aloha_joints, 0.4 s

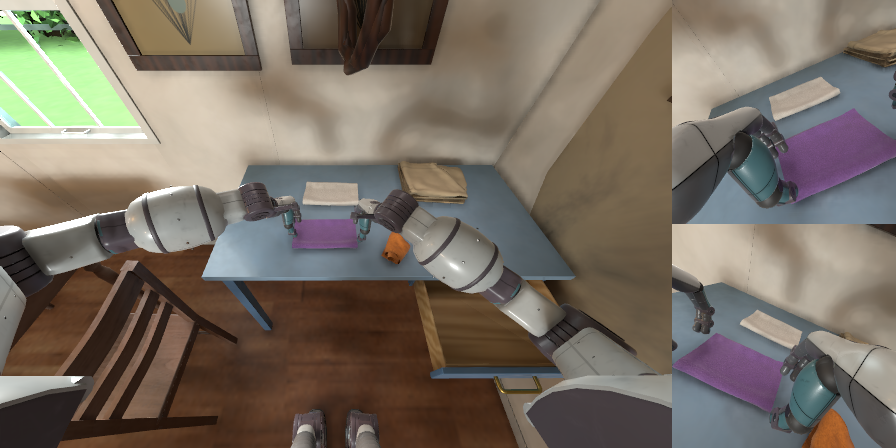R joints 35 38 -46 118 24 -75 58, 598 -82 929, 0 20 -98, 100 1 0, 59, tips 21 18 153, 30 97 154, 5 98 155. L joints 66 52 -84 110 38 -56 75, 632 151 905, -7 -20 -98, -100 -1 7, 52, tips 21 -22 153, 30 -94 155, 6 -95 155. Torso joints 569. Base. Head 0 50. Camera 104 1 1544, 64 0 -77, 0 -100 0
[1.157, 0.912, -1.466, 1.924, 0.667, -0.984, 1.313, 0.44, 0.021, -0.022, 0.153, 0.030, -0.094, 0.155, 0.006, -0.095, 0.155, 0.606, 0.661, -0.795, 2.055, 0.416, -1.316, 1.008, 0.49, 0.021, 0.018, 0.153, 0.030, 0.097, 0.154, 0.005, 0.098, 0.155, 0.569, 0.000, 0.000, 0.000, -0.001, 0.873]

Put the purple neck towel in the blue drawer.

[1.121, 0.911, -1.493, 1.920, 0.600, -0.951, 1.356, 0.48, 0.021, -0.020, 0.153, 0.030, -0.097, 0.155, 0.006, -0.097, 0.155, 0.625, 0.577, -0.831, 1.954, 0.416, -1.326, 0.997, 0.50, 0.021, 0.019, 0.153, 0.030, 0.098, 0.154, 0.005, 0.098, 0.155, 0.568, 0.000, 0.000, 0.000, 0.000, 0.873]
